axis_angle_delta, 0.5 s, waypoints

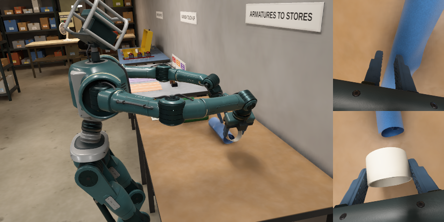R 569 -263 101, -1 50 -87, 100 1 0, 65. L 606 -60 77, 30 -3 -95, -95 0 -30, 21. Base. Camera 131 -1278 633, 14 92 -36, 98 -18 -6

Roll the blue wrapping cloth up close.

right position: 0.7 1.4 -0.2; rotation: 1.00 -0.01 0.00 5.0; gripper: 6.0
left position: -1.6 5.1 1.0; rotation: -0.49 0.87 -0.08 17.3; gripper: 1.4
base: 0.0 0.0 0.0
